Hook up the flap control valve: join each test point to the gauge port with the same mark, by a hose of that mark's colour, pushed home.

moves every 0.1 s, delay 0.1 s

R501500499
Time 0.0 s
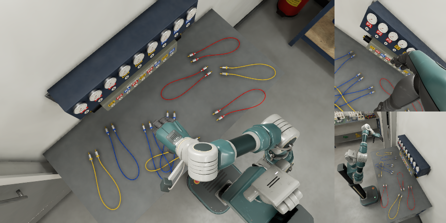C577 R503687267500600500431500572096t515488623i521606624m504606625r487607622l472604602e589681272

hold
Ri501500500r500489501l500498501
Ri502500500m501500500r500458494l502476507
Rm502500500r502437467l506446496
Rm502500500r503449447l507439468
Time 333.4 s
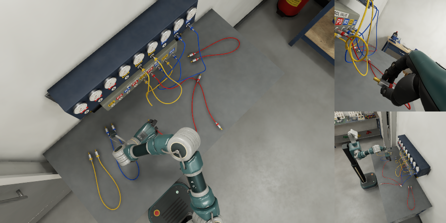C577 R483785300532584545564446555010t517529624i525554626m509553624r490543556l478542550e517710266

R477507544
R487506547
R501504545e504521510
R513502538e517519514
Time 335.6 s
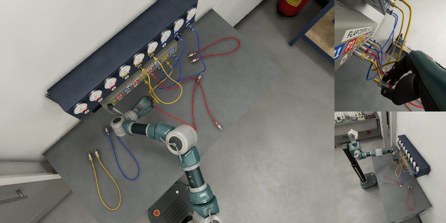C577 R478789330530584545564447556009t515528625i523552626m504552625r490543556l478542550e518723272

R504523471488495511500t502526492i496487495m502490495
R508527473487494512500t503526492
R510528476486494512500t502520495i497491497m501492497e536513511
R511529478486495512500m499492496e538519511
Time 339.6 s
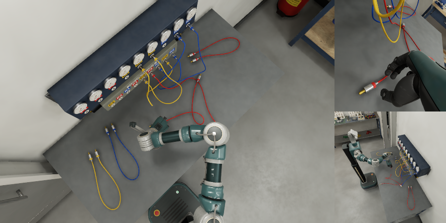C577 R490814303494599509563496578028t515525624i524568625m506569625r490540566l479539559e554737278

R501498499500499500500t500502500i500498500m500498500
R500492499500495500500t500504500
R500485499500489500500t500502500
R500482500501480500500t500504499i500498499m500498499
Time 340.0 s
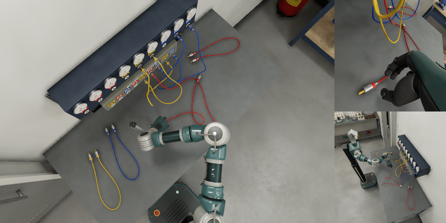C577 R490813303494599509561496580025t515527624i524567625m506567625r490540566l479539559e555736278

R499485502501473500500t500499500i500499500m500499500
R499493504500469500500t500499500i500500501
R498501506500468500500i500501501
R498508505500468500500
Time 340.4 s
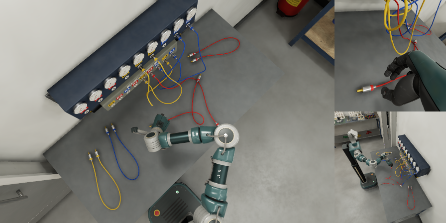C577 R490808304492599507531496595023t515528624i524566625m506566625r490540566l479539559e565735276

R499511503500469500500
R500513502500471501500
R500513501500475501500
R500514500500482500500
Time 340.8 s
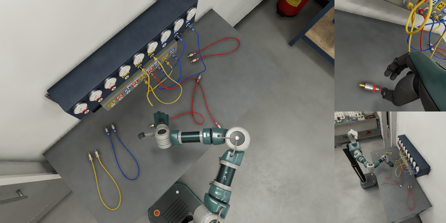C577 R489812306490599503489496599024t515527624i523566626m506566625r490540566l479539559e577739273

R500513499501489500500
R500509499500495500500
R500503499500498501500
hold
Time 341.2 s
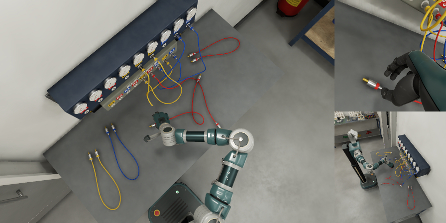C577 R489817306490599501471496596024t515527624i523566626m506566625r490540566l479539559e580741272

hold
R494506497
R488514495500501500500
R488519495
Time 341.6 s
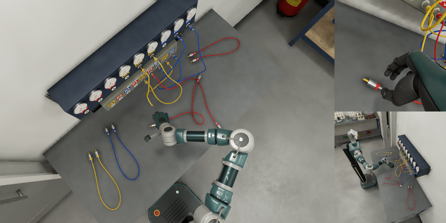C577 R488818306489599501470496595024t515527624i523566626m506566625r490540566l479539559e578742273

R492518497
R497516498
R499515498
R500512499
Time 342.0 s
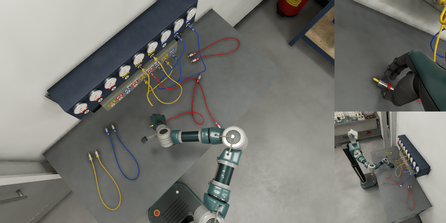C577 R485825305489599501471496596024t515527624i523566626m506566625r490540566l479539559e574743274

R500509499e497509501
R500508499
R501508499
Rm500501500
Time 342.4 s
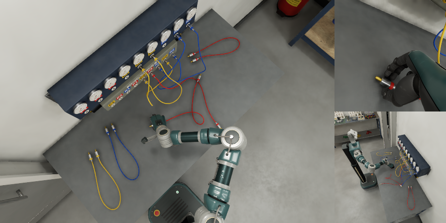C577 R485827305488599501471496596024t514527624i523566626m506566625r490540566l479539559e573745275

Rt502500501
hold
Rt501503501i500494500m500496501
R501508499501501499500t501504500m500496500
Ri500493499m500495500
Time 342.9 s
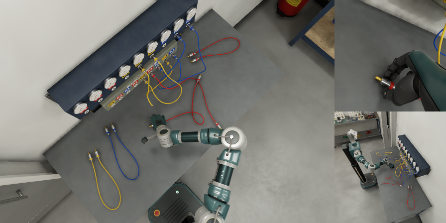C577 R485827305488599500471496596021t514528624i524564626m506565625r490540566l479539559e573745275

Rt501505500i500493500m500495500
R501508500i500494500m500495500
Rt501505500i500494500m500495500
Rt501501500i500498499m500495500
